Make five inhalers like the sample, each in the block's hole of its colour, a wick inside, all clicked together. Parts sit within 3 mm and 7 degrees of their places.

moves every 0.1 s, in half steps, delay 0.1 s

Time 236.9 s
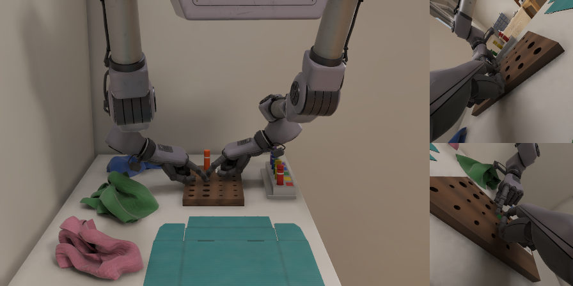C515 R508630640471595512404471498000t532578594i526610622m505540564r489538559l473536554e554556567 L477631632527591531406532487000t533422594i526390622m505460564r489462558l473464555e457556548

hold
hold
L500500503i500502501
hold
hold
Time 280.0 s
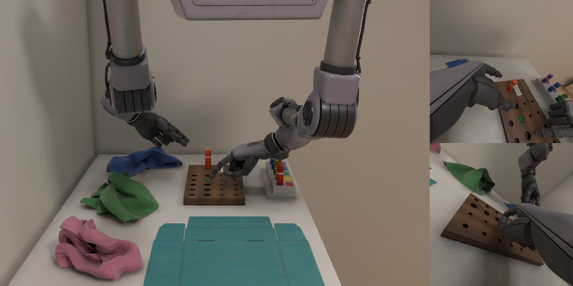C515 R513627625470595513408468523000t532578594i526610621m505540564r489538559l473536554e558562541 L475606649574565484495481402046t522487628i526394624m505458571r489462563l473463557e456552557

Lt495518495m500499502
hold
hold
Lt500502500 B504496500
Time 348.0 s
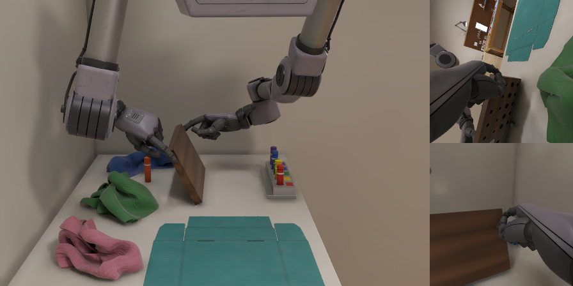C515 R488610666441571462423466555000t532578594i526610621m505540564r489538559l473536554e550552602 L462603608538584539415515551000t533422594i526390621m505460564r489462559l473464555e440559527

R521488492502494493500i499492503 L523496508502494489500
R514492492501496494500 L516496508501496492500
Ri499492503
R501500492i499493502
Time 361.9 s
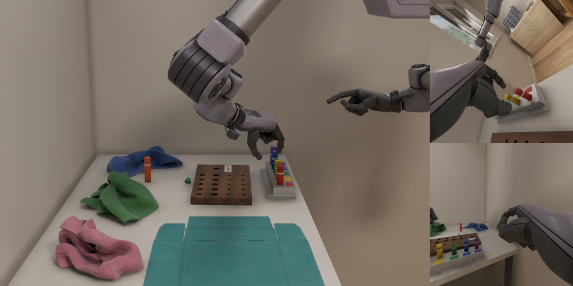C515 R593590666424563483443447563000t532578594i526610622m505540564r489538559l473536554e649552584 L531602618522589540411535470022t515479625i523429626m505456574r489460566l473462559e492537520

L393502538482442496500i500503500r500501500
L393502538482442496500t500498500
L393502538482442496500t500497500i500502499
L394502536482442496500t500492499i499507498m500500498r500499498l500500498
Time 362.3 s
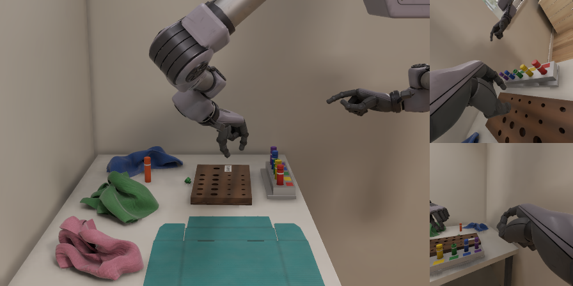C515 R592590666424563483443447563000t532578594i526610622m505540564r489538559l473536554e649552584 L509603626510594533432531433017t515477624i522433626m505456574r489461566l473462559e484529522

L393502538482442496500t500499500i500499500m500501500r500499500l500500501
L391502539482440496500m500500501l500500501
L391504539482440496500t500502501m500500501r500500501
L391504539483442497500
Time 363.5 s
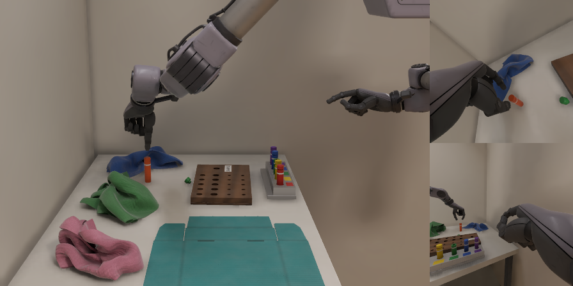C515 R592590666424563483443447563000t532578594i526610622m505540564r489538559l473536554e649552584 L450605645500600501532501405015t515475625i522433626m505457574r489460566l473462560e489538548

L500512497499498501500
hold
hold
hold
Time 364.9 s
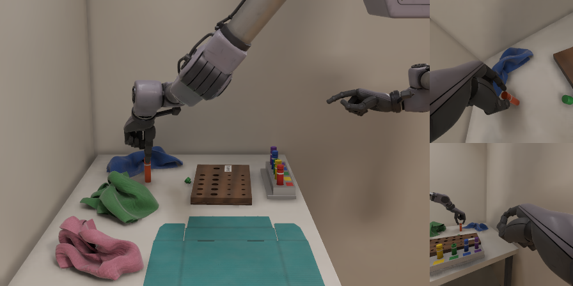C515 R592590666424563483443447563000t532578594i526610622m505540564r489538559l473536554e649552584 L450615646500600501533500406008t515470625i522437626m505457574r489460566l473462560e495542555

Lt500495500i500505500
Lt500499499i500502499
Lt501495498i500505498m500500499r500500499l500500499
Lt501490497i499509497m500500497r500500497l500500497
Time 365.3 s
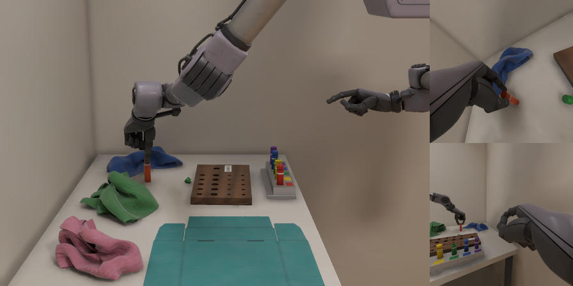C515 R592590666424563483443447563000t532578594i526610622m505540564r489538559l473536554e649552584 L450615646500600501533500406005t515468625i522439626m505457574r489460566l473462560e495543555

Lt501488496i499511496
L500494500m500500497r500500497l500500497
L500486500t503489497i499511496m500500497r500500497l500500498
L514480506500506500500m500500497l500500498
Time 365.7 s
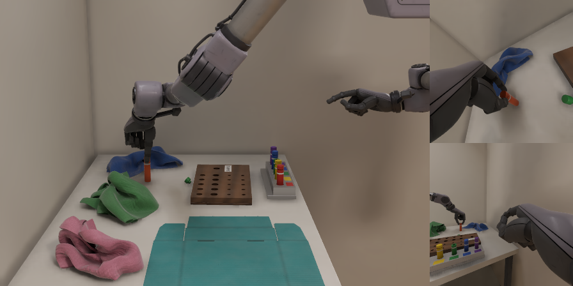C515 R592590666424563483443447563000t532578594i526610622m505540564r489538559l473536554e649552584 L450615646500600501533500406003t513466624i522440625m505457571r489460562l473462556e495543555

L541480515500516500500m500500497r500500497l500500498
L569484524500526500500
L586486529500532500500m500500497r500499497l500499498
L592486532499534499500
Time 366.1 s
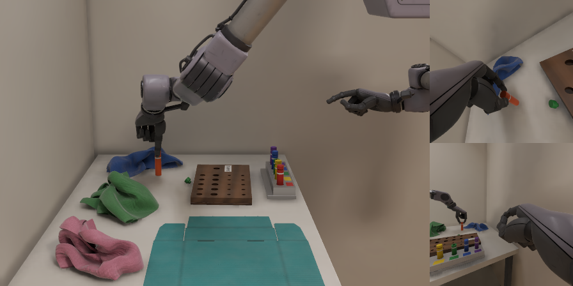C515 R592590666424563483443447563000t532578594i526610622m505540564r489538559l473536554e649552584 L460611650500600501521501402003t514467624i522440625m505456567r489460559l473462554e496543553

L588486533499534499500m500500497r500499498l500499498
L591486533500536500500
L591490530500536500500
L588490530501534499500m500499499r500499499l500499499
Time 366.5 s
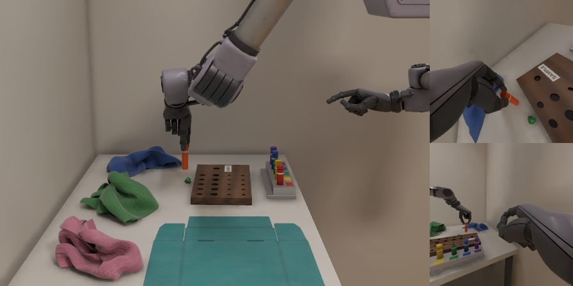C515 R592590666424563483443447563000t532578594i526610622m505540564r489538559l473536554e649552584 L479608656499600500496500400003t514467624i522440625m505456564r488458557l473461552e501547556

L587490532500532497500
L577494528499530499500
L561498521500524500500
L540504514500516500500
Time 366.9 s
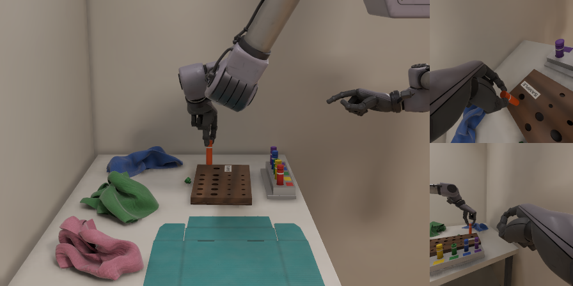C515 R592590666424563483443447563000t532578594i526610622m505540564r489538559l473536554e649552584 L495607662500600500474500403004t514467624i522440625m505455563r488457556l472460551e509550561

L517510506
L504512501
hold
hold
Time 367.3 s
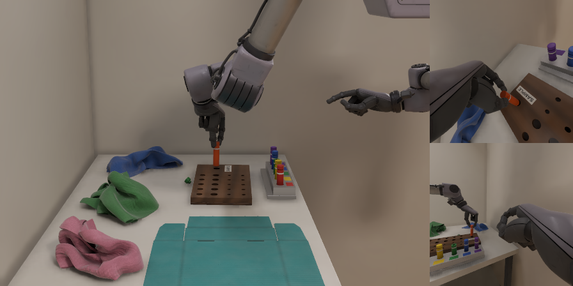C515 R592590666424563483443447563000t532578594i526610622m505540564r489538559l473536554e649552584 L499608663500600500470500405004t514467624i522440625m505455563r488457556l472460551e512551564

hold
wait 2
L500504500
L501506501
L501506501
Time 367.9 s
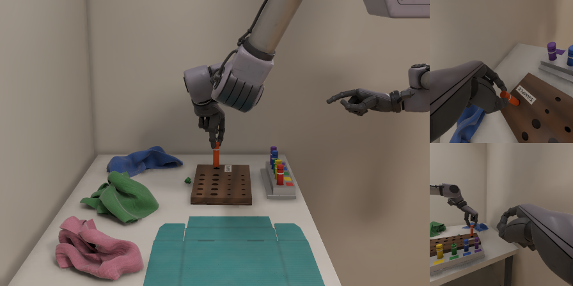C515 R592590666424563483443447563000t532578594i526610622m505540564r489538559l473536554e649552584 L499609663500600500470500405004t514467624i522440625m505455563r488457556l472460551e512551564

L501504501
L500508500
L500510500
L500512500t504489497
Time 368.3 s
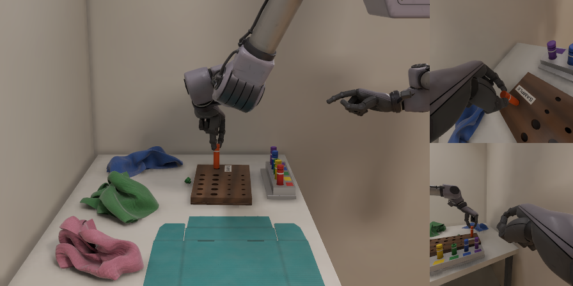C515 R592590666424563483443447563000t532578594i526610622m505540564r489538559l473536554e649552584 L499610663500600500470500405004t514467624i522440625m505455563r488457556l472460551e513551564

L500512500
L499512499
L499510499
L500508500
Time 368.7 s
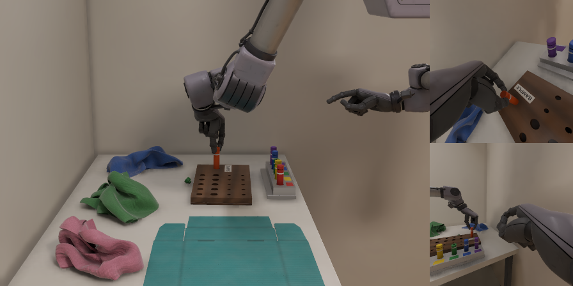C515 R592590666424563483443447563000t532578594i526610622m505540564r489538559l473536554e649552584 L499612663500600500470500405004t515467624i522440625m505455563r488457556l472460551e514551565

L500506500
L500502500
hold
hold
Lt502490497i499509497
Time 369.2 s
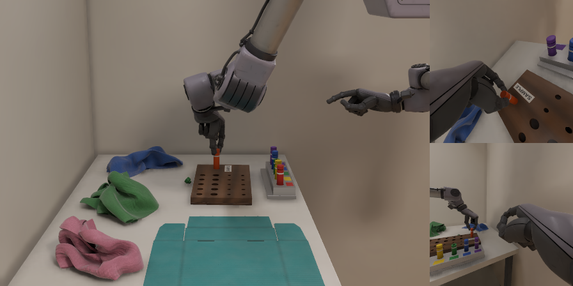C515 R592590666424563483443447563000t532578594i526610622m505540564r489538559l473536554e649552584 L499614663500600500470500405004t515467624i522440625m505455563r488457556l472460551e514552565

Lt501496499i500504499
Lt500501500i500499500
hold
Lt500501500
Li500499500
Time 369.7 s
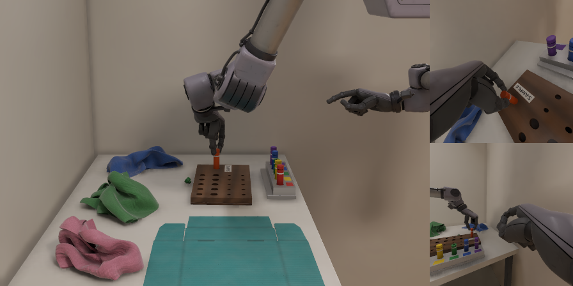C515 R592590666424563483443447563000t532578594i526610622m505540564r489538559l473536554e649552584 L499614663500600500470500405007t515469624i522438625m505455563r488457556l472460551e514552565

Lt500502500i500498500
Lt500506500i500494500m500501502r500501502l500501502
Li500495500m500501506r500501505l500501504
Lr500502506l500501504
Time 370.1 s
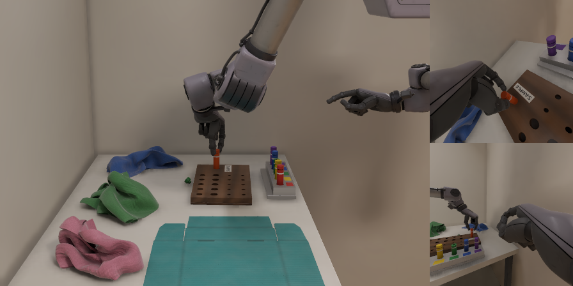C515 R592590666424563483443447563000t532578594i526610622m505540564r489538559l473536554e649552584 L499614663500600500470500405012t515473624i522434625m505456565r488458557l472461552e514552565

Lt500501500m500500506r500502506l500501505
Lm500500505r500501505l500501504
Lm500500504l500501503
Ll500500502
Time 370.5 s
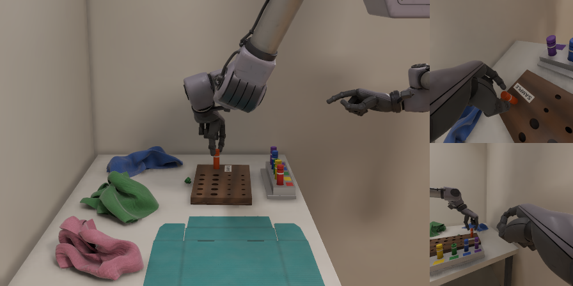C515 R592590666424563483443447563000t532578594i526610622m505540564r489538559l473536554e649552584 L499614663500600500470500405015t515475624i522432626m505457572r489460565l473462558e514552565

Lm500500501r500500501
Lm500500501
L500486500
L499468499
L483470486496496493500
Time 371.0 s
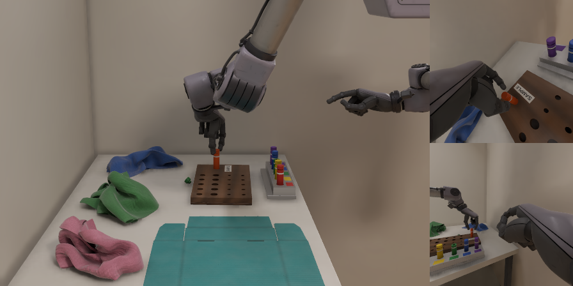C515 R592590666424563483443447563000t532578594i526610622m505540564r489538559l473536554e649552584 L499613663500600500470500405015t515475624i522432626m505457574r489460566l473462559e514552565

L462488468489490483500
L442510454484484476500
L432524447481482470500
L429534441480482469500
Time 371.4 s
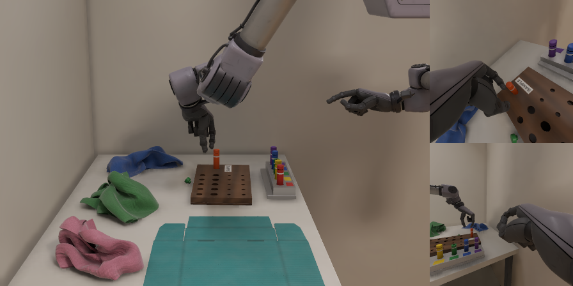C515 R592590666424563483443447563000t532578594i526610622m505540564r489538559l473536554e649552584 L491611656512599493477496403015t515475624i522432626m505457574r489460566l473462559e505548562

L427538443481482470500
L439536451484484476500
L456530465487488482500
L477524480493494490500
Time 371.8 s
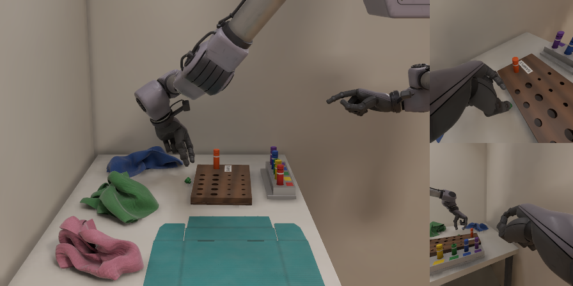C515 R592590666424563483443447563000t532578594i526610622m505540564r489538559l473536554e649552584 L479618645533593483487487402015t515475624i522432626m505457574r489460566l473462559e497541564

L490518493
L500512497
hold
hold
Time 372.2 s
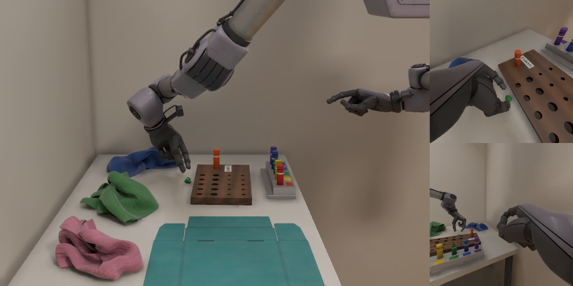C515 R592590666424563483443447563000t532578594i526610622m505540564r489538559l473536554e649552584 L477621643536592482489485402015t515475624i522432626m505457574r489460566l473462559e496540568

hold
L506516503506504497500
L510532501510508496500
L510536501
L503532500504502499500
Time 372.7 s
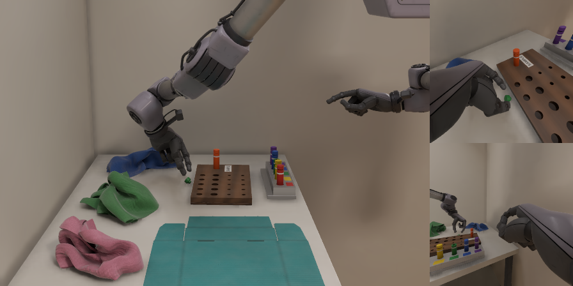C515 R592590666424563483443447563000t532578594i526610622m505540564r489538559l473536554e649552584 L478624643537592484486489402015t515475624i522432626m505457574r489460566l473462559e498540571

L499524501
L500514500t500498500i500501500
L501508501t500495500i499505500
L501506499t500495500
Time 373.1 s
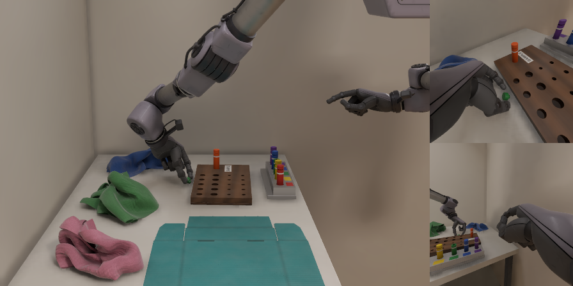C515 R592590667424563483443447563000t532578594i526610622m505540564r489538559l473536554e649552584 L478629644537592486485491402015t515474624i522433626m505457574r489460566l473462559e500537579

Lt500495500i500505500
Lt500496500i500505500
Lt500496500i500505500
Lt500499500i500502500
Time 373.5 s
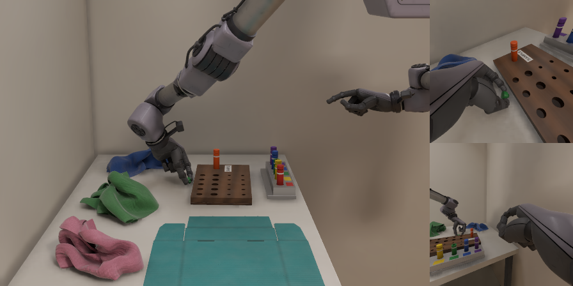C515 R592590666424563483443447563000t532578594i526610622m505540564r489538559l473536554e649552584 L478630643537592486485491402006t515469624i522438626m505457574r489460566l473462559e500536581

L497498500t501495498i500505498m500500499r500500499l500500499
L497486500t501493497i500507497m500500497r500500497l500500497
L499468501t501491498i499508498
L508452497501502504500m500500497r500500497l500500498
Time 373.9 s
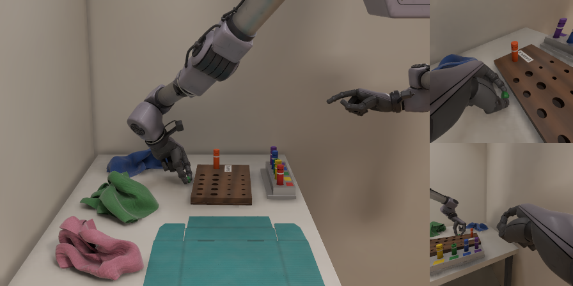C515 R592590667424563483443447563000t532578594i526610622m505540564r489538559l473536554e649552584 L478629644537592486485491402004t515468624i522440625m505457573r489460565l473462558e500537579

L520438497504504507500i499508498m500500497r500500497l500500498
L542438494510508513500m500500497l500500498
L569446495516514521500m500500497r500500497l500500498
L592456492521518527500
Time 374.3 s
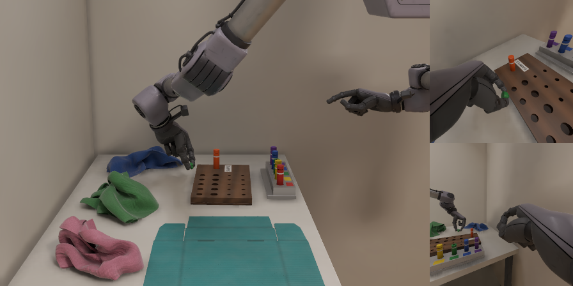C515 R592590666424562483443447563000t532578594i526610622m505540564r489538559l473536554e649552584 L482617643531594487482493402004t514467624i522440626m505457569r489460561l473462555e495542559

L609462492524520532500m500500497r500499498l500499498
L613468491527522535500
L617474492529522537500
L617480492529522537500m500499499r500499499l500499499
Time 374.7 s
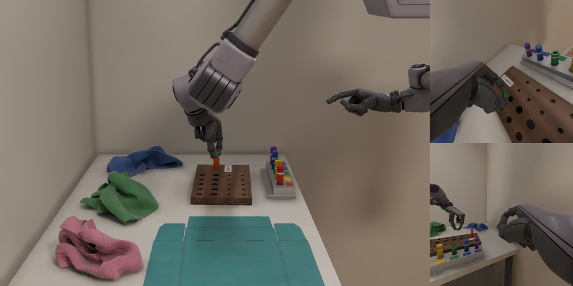C515 R592590666424563483443447563000t532578594i526610622m505540564r489538559l473536554e649552584 L501609642508600500469503405004t514467624i522440626m505457566r488459558l473461553e502548541

L619484491530522538500
L616488491529522539500
L610492491526522537500
L598494492521520532500
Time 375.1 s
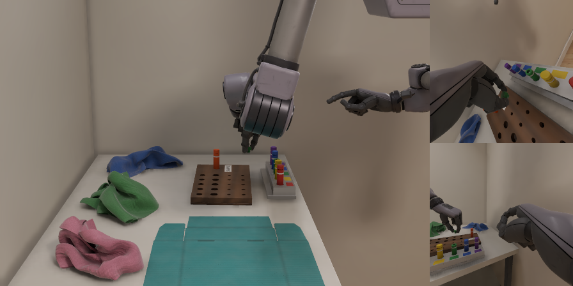C515 R592590666424563483443447563000t532578594i526610622m505540564r489538559l473536554e649552584 L524605641483596521453511413004t514467624i522440626m505456565r488458557l472460552e530559531

L579498494519516527500
L555504495514510520500
L527510498507506510500
L507512499
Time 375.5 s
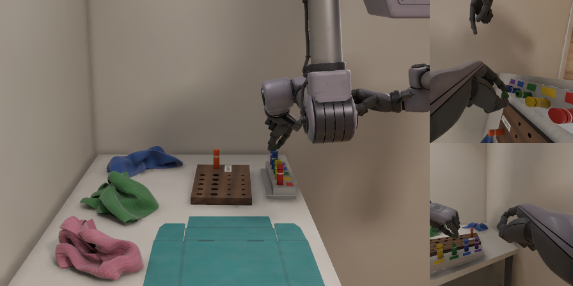C515 R593590666424563483443447563000t532578594i526610622m505540564r489538559l473536554e649552584 L541604640468587537441512420004t514467624i522440626m505456565r488458557l472460552e557560526

L497508500
L500506500
hold
hold
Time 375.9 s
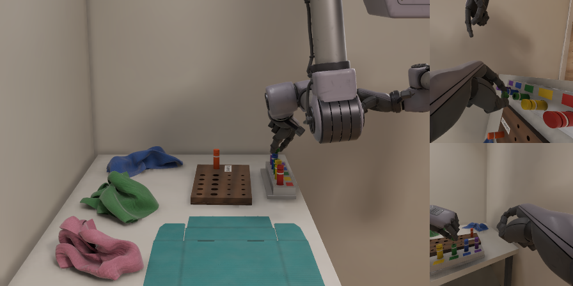C515 R592590666424563483443447563000t532578594i526610622m505540564r489538559l473536554e649552584 L542606640467587538440512421004t514467624i522440626m505456565r488458557l472460552e558560526

hold
hold
L500504500
L500508500t503493498i499508497
L501512499
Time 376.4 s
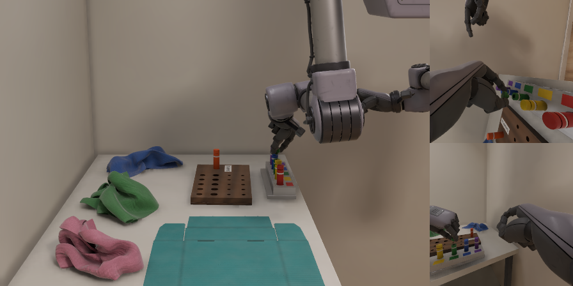C515 R592590666424563483443447563000t532578594i526610622m505540564r489538559l473536554e649552584 L542607640467587538440512421004t514467624i522440626m505456565r488458557l472460552e558560526

L501512499
L503512497
L501512499
L500512500
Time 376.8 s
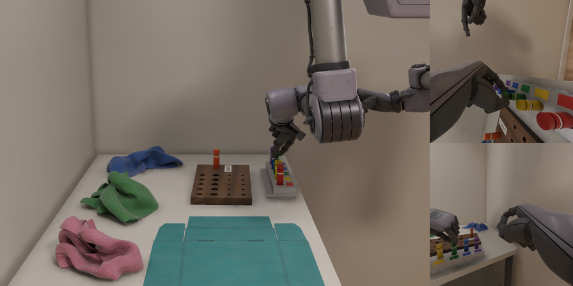C515 R592590666424563483443447563000t532578594i526610622m505540564r489538559l473536554e649552584 L542609640467587538440512421005t515468625i522441626m505456565r488458557l472460552e558560526

L499510501
L500508500
hold
hold
